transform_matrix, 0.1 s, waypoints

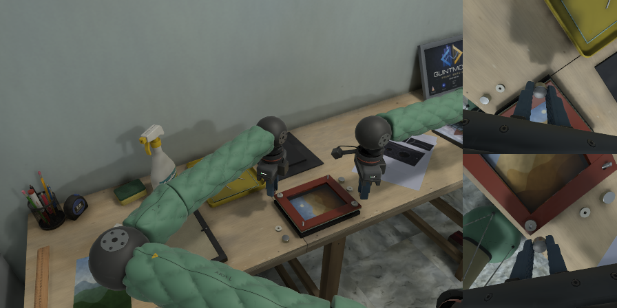R 550 -62 76, -1 0 -100, 88 -48 0, 20. L 693 159 76, 0 0 -100, 60 -80 0, 20. Camera -35 563 844, 75 -29 -60, -42 -90 -9
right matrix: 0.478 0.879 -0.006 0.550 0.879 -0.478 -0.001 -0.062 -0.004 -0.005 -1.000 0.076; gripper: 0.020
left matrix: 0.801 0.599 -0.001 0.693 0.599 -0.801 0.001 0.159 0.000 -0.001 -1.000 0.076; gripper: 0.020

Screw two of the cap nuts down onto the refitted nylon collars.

right matrix: 0.326 0.946 -0.004 0.552 0.946 -0.326 0.001 -0.038 0.000 -0.004 -1.000 0.069; gripper: 0.000
left matrix: 0.712 0.703 -0.002 0.693 0.703 -0.712 -0.001 0.132 -0.003 0.000 -1.000 0.069; gripper: 0.000
